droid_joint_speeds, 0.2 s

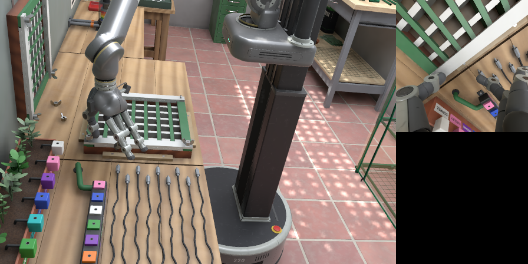R joints 0 79 62 83 -92 74 -85, 552 383 852, -4 3 -100, -76 65 5, 68, tips 0 -48 171, 30 121 161, 0 43 173, -30 125 157. Torso joints 851. Base. Camera 483 1468 1600, -16 -83 -54, -99 10 13

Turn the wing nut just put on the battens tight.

[-0.16, 0.13, 0.05, -0.48, 0.00, 0.19, -0.70, 0.57, 0.000, 0.000, -0.005, 0.000, 0.000, 0.000, 0.000, 0.000, 0.000, 0.000, 0.000, 0.000, -0.005, 0.000, 0.000, 0.00]
